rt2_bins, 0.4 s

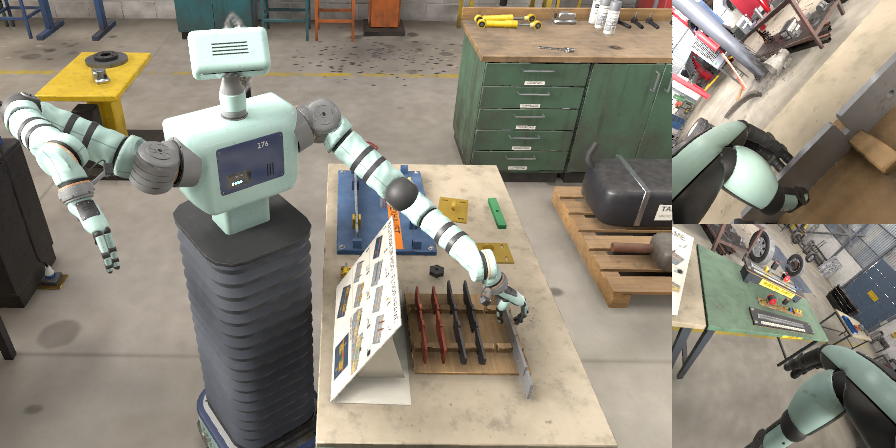R 258 -430 435, 0 0 -100, 100 0 0, 81, tips 13 -10 103, 18 89 104, 3 90 105. L 605 455 38, 0 0 -100, -59 -81 0, 28, tips 13 -19 105, 18 -60 105, 3 -60 105. Base. Camera 1284 -602 1151, -67 48 -57, 58 82 0

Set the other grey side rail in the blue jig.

0 128 128 128 128 128 128 0 128 128 128 128 128 128 128 128 128 128 128 128 128 128 128 255 129 115 127 128 137 128 128 139 128 128 128 128
